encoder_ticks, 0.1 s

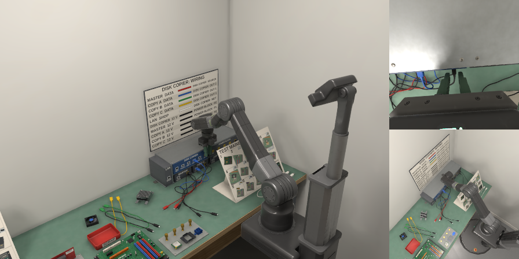R joints 8 58 56 0 66 -8, 698 -156 118, 0 -1 -100, 0 -100 1, 20. Torso joints 536. Base. Camera -664 1061 1189, 69 -57 -44, -65 -76 -4
2138,2712,2680,2044,2796,1956,20,536,0,0,2048

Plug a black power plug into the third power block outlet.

2131,2655,2779,2050,2747,1909,20,536,0,0,2048
